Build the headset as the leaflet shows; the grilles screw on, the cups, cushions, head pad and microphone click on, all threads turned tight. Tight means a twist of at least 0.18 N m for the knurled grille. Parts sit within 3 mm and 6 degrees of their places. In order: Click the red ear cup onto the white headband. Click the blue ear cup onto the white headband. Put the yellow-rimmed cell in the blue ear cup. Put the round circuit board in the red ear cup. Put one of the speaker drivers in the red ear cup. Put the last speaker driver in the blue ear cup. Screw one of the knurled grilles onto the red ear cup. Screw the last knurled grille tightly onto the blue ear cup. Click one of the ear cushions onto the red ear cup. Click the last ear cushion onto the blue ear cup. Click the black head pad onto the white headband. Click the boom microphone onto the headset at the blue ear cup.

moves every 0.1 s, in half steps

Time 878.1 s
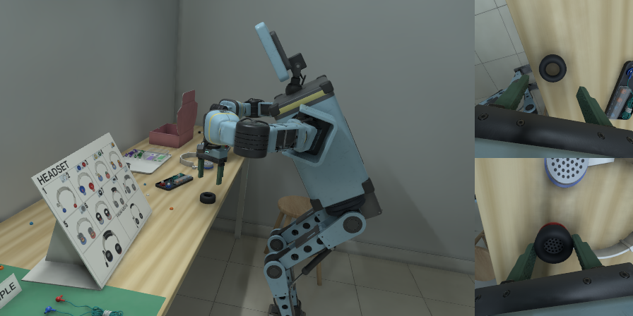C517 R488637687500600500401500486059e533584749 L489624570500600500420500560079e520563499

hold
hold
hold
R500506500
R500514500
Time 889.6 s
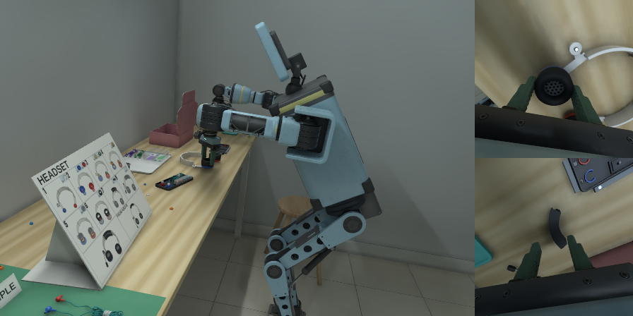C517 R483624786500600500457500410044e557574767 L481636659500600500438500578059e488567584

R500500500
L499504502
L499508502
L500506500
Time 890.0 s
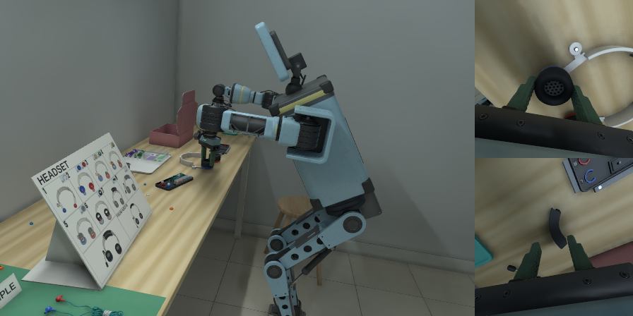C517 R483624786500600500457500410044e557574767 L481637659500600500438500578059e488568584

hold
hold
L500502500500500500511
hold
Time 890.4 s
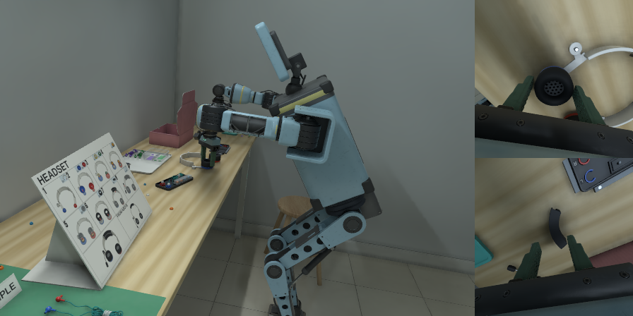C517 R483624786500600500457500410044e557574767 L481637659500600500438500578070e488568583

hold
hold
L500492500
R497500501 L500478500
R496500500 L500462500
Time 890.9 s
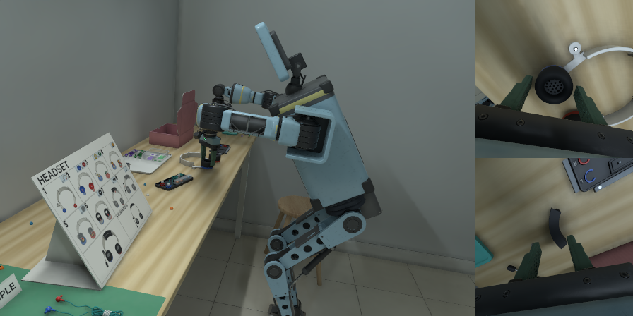C517 R482624786500600500457500410044e557574767 L481635659500600500438500578070e488567583

R498500499 L500452500
L500452500
L500458500
L500474500
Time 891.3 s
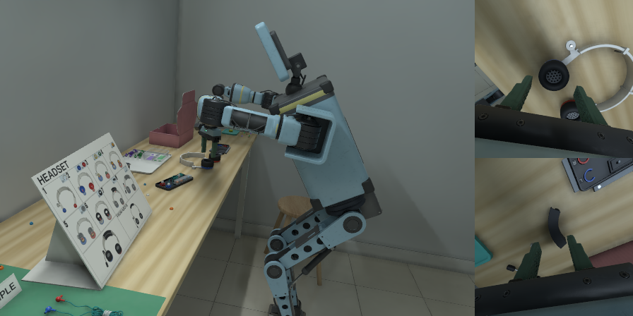C517 R482624786500600500457500410044e557574767 L481626659500600500438500578070e488562583

hold
L500498500
hold
hold
R500520500500498500500e502498501
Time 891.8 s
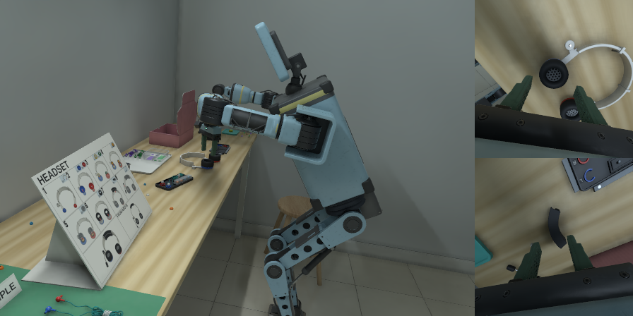C517 R482624786500600500457500410044e557574767 L481624659500600500438500578070e488561583

R501542498
R501556498
R500562500
R500556500
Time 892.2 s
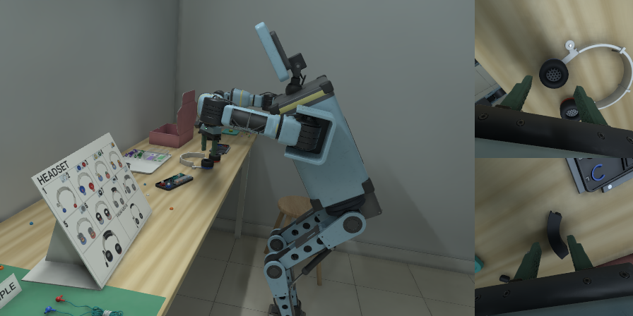C517 R482635785500600500458500409044e557577767 L481624659500600500438500578070e488561583

R500544500
R500528500
R501516498
R501508498
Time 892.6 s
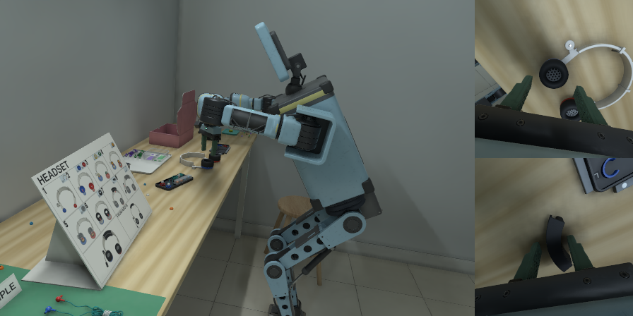C517 R482642785500600500458500409044e557579766 L481624659500600500438500578070e488561583

hold
hold
R500500500498500499460
R500500500498500499460
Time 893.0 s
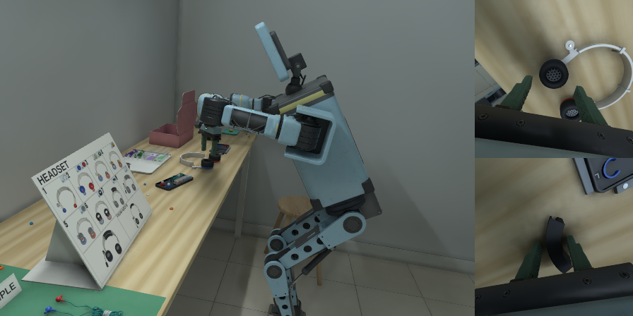C517 R483642785500600500458500409034e557580766 L481624659500600500438500578070e488561583

R498500499500500500466
hold
R500496500 L500500496
R500474500 L496500476
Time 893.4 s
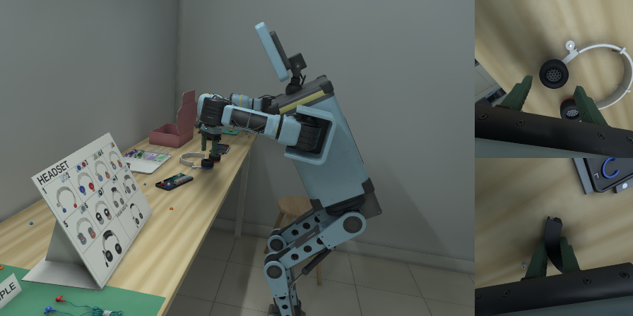C517 R482642785500600500458500409021e557580766 L481624659500600500438500578070e488561582

R502450496500496500500 L493500452
R506432474500482500500 L487500427
R511428447500466500500 L486500412e495490415
R518444419501460498500 L487500422
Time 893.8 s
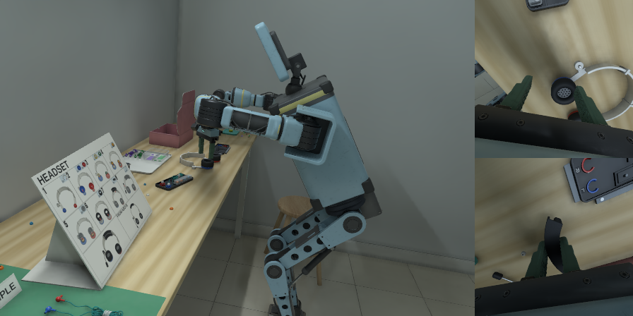C517 R483629780500600500470500404021e560575768 L479624645500600500438500578070e487560568

R520468401501458498500e522488509 L493500443
R522486393498458499500e519492507 L496500471
R521494390498458499500e507494504 L498500490
R518498388498458499500
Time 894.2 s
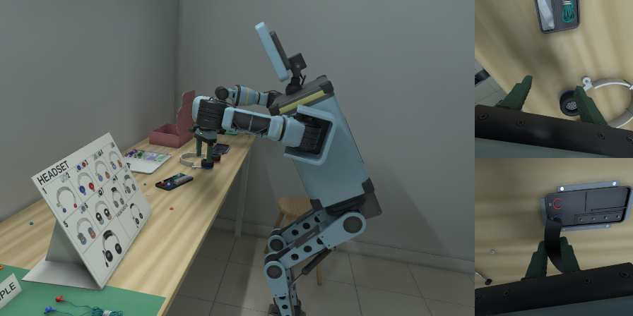C517 R488624757500600501501501400021e563573769 L478624637500600500438500578070e487560560

R513500388498458499500
R503500386498458499500
R492502386500458500500
R477502390500458500500
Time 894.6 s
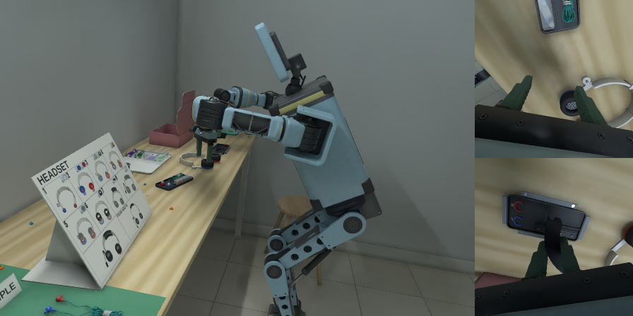C517 R488624733500600500533500405021e557575767 L478624637500600500438500578070e487560561

R465500395500458500500e426502461
R451498402500458500500e418500450
R439498407500458500500e415498442
R428500415500458500500e415500433
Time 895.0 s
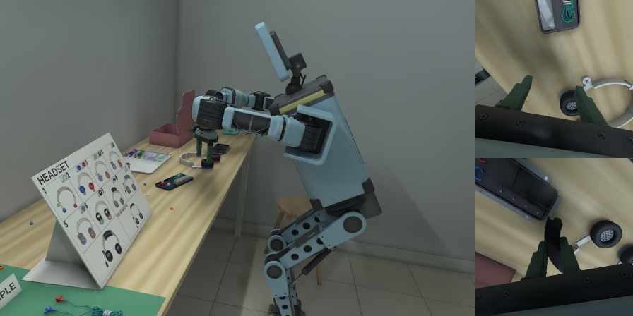C517 R478624712501600500561500420021e539575756 L478624637500600500438500578070e487560561

R419500420499458502500e419498426
R416502422499458502500
R418508423499458502500
R423518426499458502500
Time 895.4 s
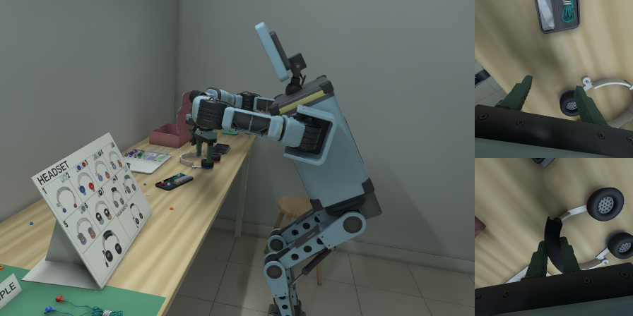C517 R460625694501600500583499444021e522575739 L478624637500600500438500578070e487560561

R433528429501460503500
R451534442501460503500
R470532461499462502500
R487522482500476500500
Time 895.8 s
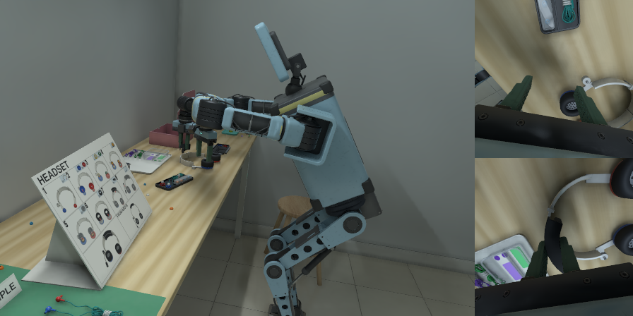C517 R449631682500600500596500471021e514578723 L478624637500600500438500578070e487560561

hold
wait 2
R500500500
hold
R500502504
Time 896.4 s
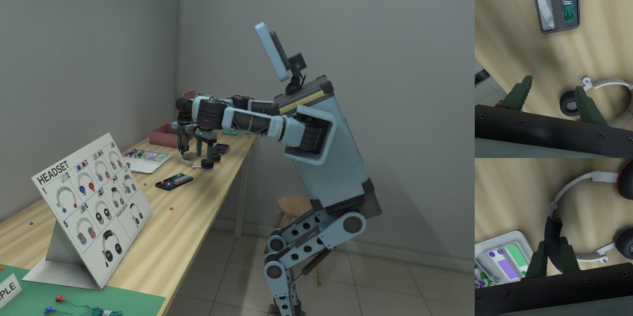C517 R449632681500600500597500474021e513578722 L478624637500600500438500578070e487560561

R499506511
R499508511499502502500
R499508506
R501508503
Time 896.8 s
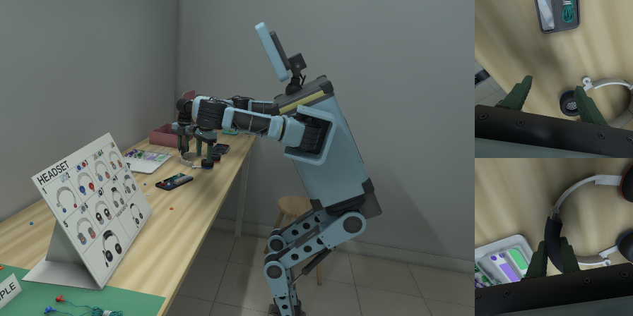C517 R448633683500600500596500473021e514579724 L478624637500600500438500578070e487560561

R500508500
R500508500
R500508500
R500510500
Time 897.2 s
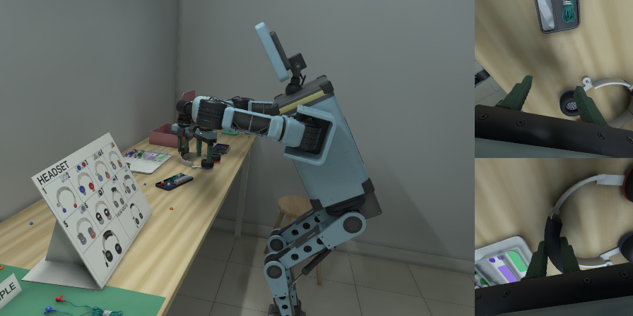C517 R449635683500600500596500473021e514580724 L478624637500600500438500578070e487560561

R500510500e498496499
hold
hold
hold
R500502500
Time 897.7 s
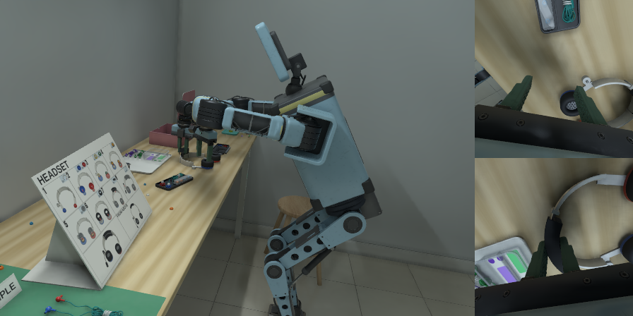C517 R449636683500600500596500473021e514579723 L478624637500600500438500578070e487560561

R500498500
hold
hold
R503498499
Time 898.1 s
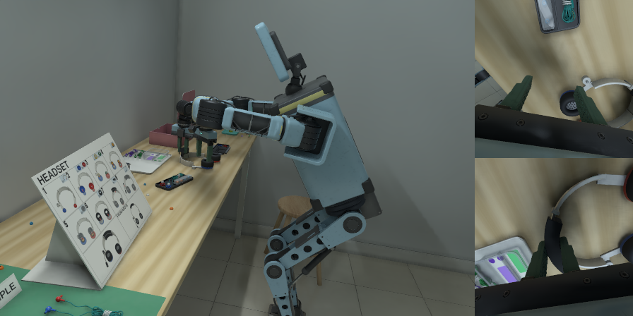C517 R448635683500600500596500473021e514579724 L478624637500600500438500578070e487560561

R504498500
R505498498
R505500498
R504502500
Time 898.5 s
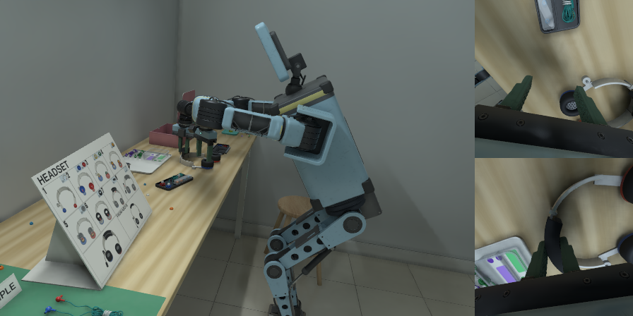C517 R450635683500600500596500473021e514579725 L478624637500600500438500578070e487560561

R502504501
R500506500
R500506500
R500504500
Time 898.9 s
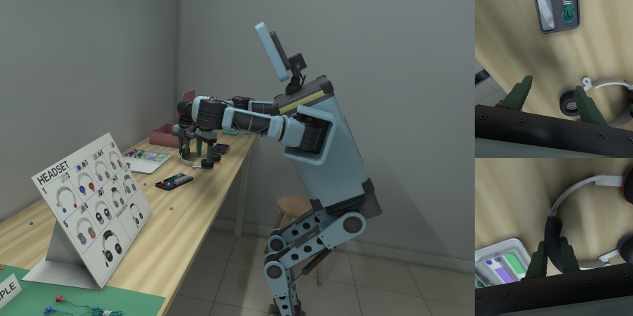C517 R450636683500600500596500473021e515580725 L478624637500600500438500578070e487560561

hold
hold
R497502501
R496504500
